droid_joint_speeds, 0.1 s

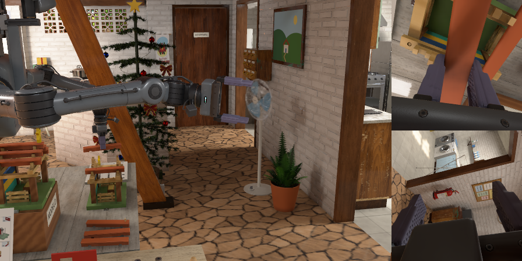R joints 96 63 -93 80 -14 -46 15, 754 -559 1498, 87 -49 -10, 3 -14 99, 94. L joints 80 81 -101 91 -70 -2 -73, 387 552 1091, -1 0 -100, 12 -99 0, 33. Torso joints 654. Base. Camera 347 -1550 1692, 25 94 -25, 97 -26 -1

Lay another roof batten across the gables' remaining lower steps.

[0.00, 0.01, 0.00, 0.01, 0.00, 0.00, 0.00, 0.00, -0.28, -0.27, -0.22, -0.78, 0.54, 0.27, -0.89, 1.00, 0.002, 0.000, 0.000, 0.00]
